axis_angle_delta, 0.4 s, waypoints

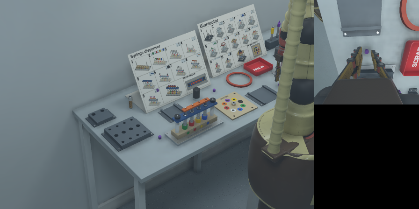R 440 -358 43, 0 0 -100, 100 3 0, 28. Base. Camera -959 1381 1460, 66 -45 -59, -57 -82 -1

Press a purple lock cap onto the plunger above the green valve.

position: 0.1 0.2 -0.1; rotation: -0.48 -0.05 0.88 0.9
base: 0.0 0.0 0.0
